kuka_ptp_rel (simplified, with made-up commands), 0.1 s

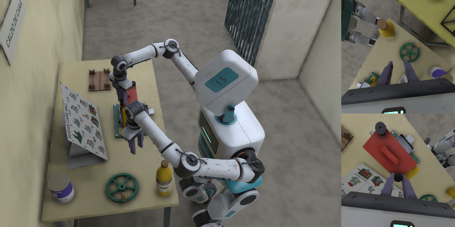R joints 142 55 -135 85 -64 94 170, 465 -408 1024, 0 0 -100, -48 88 0, 27. L joints 111 -3 -78 57 -78 110 -173, 478 -37 1078, 0 0 -100, 83 55 0, 39. Torso joints 293. Base. Camera 646 815 2251, -24 -63 -73, -95 31 4

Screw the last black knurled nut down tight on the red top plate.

R: PTP_REL {A1 0.03, A2 0.00, A3 -0.02, A4 0.04, A5 0.00, A6 -0.01, A7 0.19}
R: GRIP(23.6)
L: PTP_REL {A1 0.00, A2 0.02, A3 0.01, A4 0.05, A5 0.01, A6 0.00, A7 0.03}
